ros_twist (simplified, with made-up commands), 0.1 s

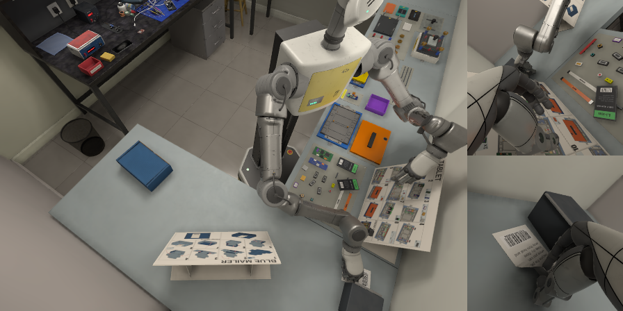R 747 -162 6, 9 -3 -100, 94 -32 10, 2, tips 17 38 123, 19 65 124, 7 47 80, -11 43 71. L 520 181 203, -2 1 -100, -37 93 1, 38, tips 14 -24 134, 26 -77 136, 7 -77 135, -11 -43 72. Base. Camera 594 -622 1092, -44 20 -87, 41 91 0

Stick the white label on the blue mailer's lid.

right_twist: {linear: {x: -0.009, y: -0.002, z: -0.001}, angular: {x: 0.00, y: 0.00, z: 0.00}}
right_gripper: {position: 0.000}
right_thumb: {thumb_x: 0.003, thumb_y: 0.021, thumb_z: 0.001}
right_index: {index_x: 0.000, index_y: -0.012, index_z: 0.001}
right_middle: {middle_x: 0.000, middle_y: 0.000, middle_z: 0.000}
right_ring: {ring_x: 0.000, ring_y: 0.000, ring_z: 0.000}
left_twist: {linear: {x: 0.000, y: 0.000, z: 0.000}, angular: {x: 0.00, y: 0.00, z: 0.00}}
left_gripper: {position: 0.038}
left_thumb: {thumb_x: 0.000, thumb_y: 0.000, thumb_z: 0.000}
left_index: {index_x: 0.000, index_y: 0.000, index_z: 0.000}
left_middle: {middle_x: 0.000, middle_y: 0.000, middle_z: 0.000}
left_ring: {ring_x: 0.000, ring_y: 0.000, ring_z: 0.000}
cmd_vel: {linear: {x: 0.000, y: 0.000}, angular: {z: 0.00}}
